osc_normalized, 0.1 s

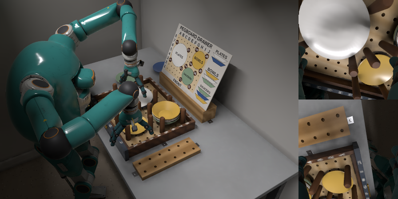R 386 -289 164, -1 1 -100, -94 -33 1, 126, tips 0 -83 141, 12 82 142, -12 82 142. L 367 61 149, 2 2 -100, 73 -69 0, 126, tips 0 82 141, 12 -81 143, -12 -81 142. Base. Camera 486 -1063 974, -3 78 -62, 100 2 -2

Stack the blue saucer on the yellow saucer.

[0.000, 0.000, 0.000, 0.000, 0.000, 0.000, -1.00, 0.000, 0.000, 0.000, 0.000, 0.000, 0.000, 0.000, 0.000, 0.000, -0.008, 0.149, -0.009, 0.000, 0.000, 0.000, -1.00, 0.000, 0.000, 0.000, 0.000, 0.000, 0.000, 0.000, 0.000, 0.000, 0.000, 0.000, 0.000]
